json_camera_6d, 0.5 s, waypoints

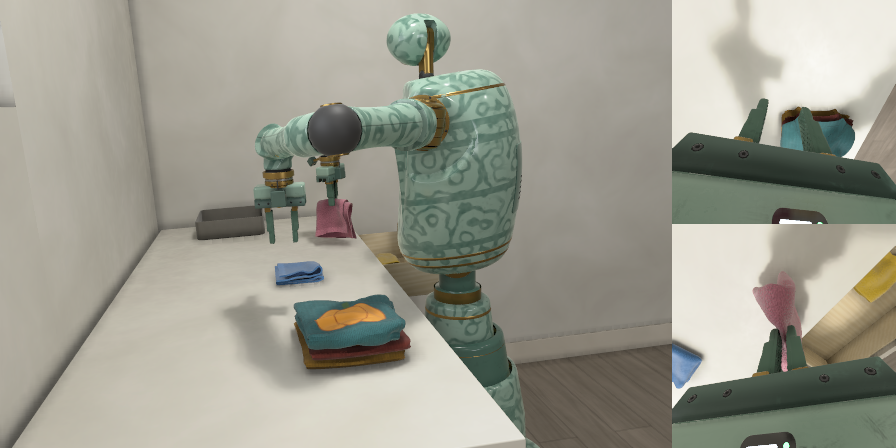R -9 -74 1896, 8 97 22, 50 -23 83, 8. L -118 30 1300, 6 97 22, 100 -6 -2, 41. Base. Camera 1282, -6 -97 -22
{"right": {"position": [-0.009, -0.074, 1.896], "rotation": [-0.862, -0.045, 0.506, 0.502, -0.227, 0.835], "gripper": 0.008}, "left": {"position": [-0.118, 0.030, 1.300], "rotation": [0.009, -0.216, 0.976, 0.998, -0.059, -0.023], "gripper": 0.041}, "base": [0.000, 0.000, 0.000]}

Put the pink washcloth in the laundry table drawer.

{"right": {"position": [0.105, -0.091, 1.992], "rotation": [-0.449, -0.158, 0.880, 0.890, -0.174, 0.422], "gripper": 0.005}, "left": {"position": [-0.118, 0.030, 1.300], "rotation": [0.010, -0.215, 0.977, 0.998, -0.059, -0.023], "gripper": 0.041}, "base": [0.000, 0.000, 0.000]}
